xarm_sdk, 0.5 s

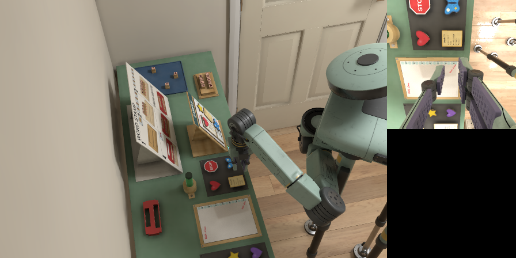R 441 224 981, 0 -1 -100, -81 -59 0, 21. Base. Camera 150 1061 2316, 30 -54 -79, -90 -43 -5
arm.set_servo_cartesian([441.3, 224.2, 980.6, 179.7, -0.2, -53.9])
arm.set_gripper_position(151)
base.move(0.0, 0.0, 0.0)

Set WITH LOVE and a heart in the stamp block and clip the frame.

arm.set_servo_cartesian([441.0, 223.7, 981.0, 179.8, -0.1, -53.9])
base.move(-20.8, 28.4, 0.1)
